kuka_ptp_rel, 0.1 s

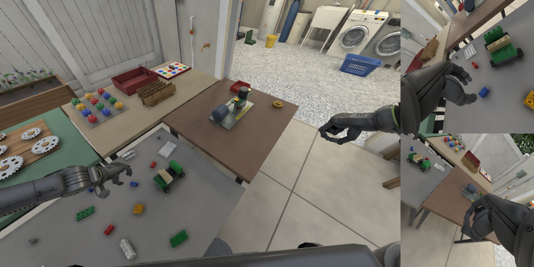R joints 78 107 -73 118 112 -60 -28, 372 -418 1091, 0 0 -100, 82 57 0, 0, tips 14 33 90, 17 42 91, 6 37 57, -8 35 50, -18 34 46. L joints 75 81 -114 123 35 -29 46, 402 290 862, 0 1 -100, -90 43 1, 28, tips 12 -19 104, 20 -60 106, 5 -60 106, -8 -34 56, -18 -33 50. Torso joints 766. Base. Head -4 49. Camera 130 -6 1434, 66 -5 -75, -7 -100 0

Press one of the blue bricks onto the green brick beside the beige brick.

R: GRIP(0.3)
L: PTP_REL {A1 -1.27, A2 -0.60, A3 0.51, A4 -1.13, A5 -2.44, A6 -0.84, A7 5.11}
